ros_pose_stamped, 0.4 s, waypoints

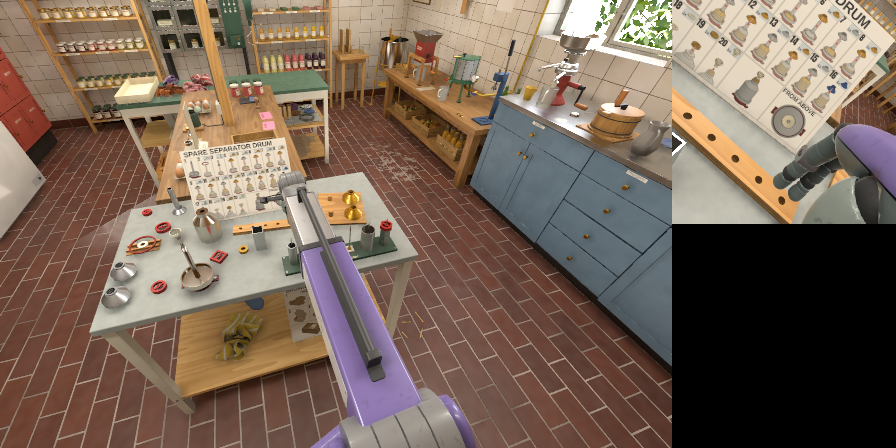R 777 -197 158, 0 0 -100, 94 -34 0, 53, tips 15 13 122, 24 82 123, 6 82 123, -9 31 78, -18 32 70. Base. Camera 25 122 833, 61 -43 -67, -57 -82 0
pose: {position: {x: 0.7766, y: -0.1972, z: 0.1580}, orientation: {x: -0.818, y: -0.575, z: -0.001, w: 0.001}}
gripper: {position: 0.0534}
thumb: {thumb_x: 0.0151, thumb_y: 0.0134, thumb_z: 0.1219}
index: {index_x: 0.0236, index_y: 0.0818, index_z: 0.1231}
middle: {middle_x: 0.0061, middle_y: 0.0818, middle_z: 0.1231}
ring: {ring_x: -0.0086, ring_y: 0.0314, ring_z: 0.0784}
little: {little_x: -0.0180, little_y: 0.0322, little_z: 0.0699}
base: {forward: 0.0000, left: 0.0000, turn_left: 0.000}

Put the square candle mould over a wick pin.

pose: {position: {x: 0.8451, y: -0.0938, z: 0.1256}, orientation: {x: -0.818, y: -0.575, z: 0.000, w: 0.001}}
gripper: {position: 0.0538}
thumb: {thumb_x: 0.0152, thumb_y: 0.0127, thumb_z: 0.1219}
index: {index_x: 0.0239, index_y: 0.0824, index_z: 0.1231}
ring: {ring_x: -0.0085, ring_y: 0.0311, ring_z: 0.0774}
little: {little_x: -0.0179, little_y: 0.0324, little_z: 0.0697}
base: {forward: -0.0001, left: 0.0001, turn_left: 0.000}
